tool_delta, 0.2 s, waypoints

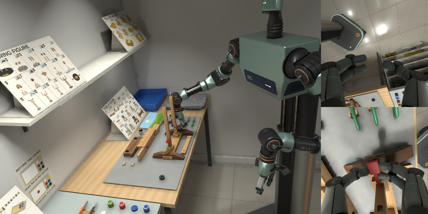R -15 930 1598, -5 100 7, 86 8 -51, 15, tips 0 -18 130, 12 15 130, -12 13 130. L 303 813 830, -7 100 2, -63 -3 -78, 32, tips 0 25 130, 12 -24 131, -12 -24 131. Base. Camera 992, -6 42 90, 99 15 0

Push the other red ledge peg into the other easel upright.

R500500500500500500503t500498500i500502500m500502500 L500500500t500501500i500500500m500500500 B500500500
